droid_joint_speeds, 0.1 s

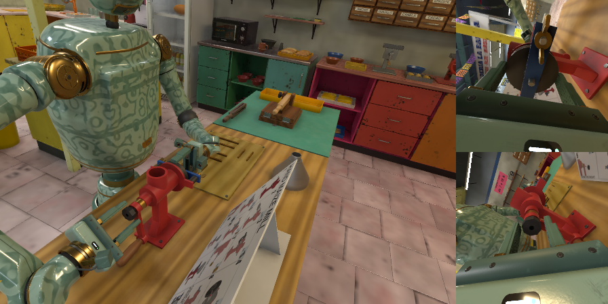R joints 17 83 -54 87 -29 98 -115, 324 -358 151, 13 99 0, 67 -8 -74, 44. L joints 28 9 -51 94 117 -54 29, 349 -160 150, -13 -99 1, 0 -1 -100, 90. Torso joints 370. Base. Camera 645 -735 622, -21 83 -51, 95 30 10

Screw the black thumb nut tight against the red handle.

[0.01, 0.01, 0.01, 0.00, 0.00, 0.00, -0.03, 0.97, 0.00, 0.00, 0.00, 0.00, 0.00, 0.00, 0.00, 0.27, 0.000, 0.000, 0.000, 0.00]
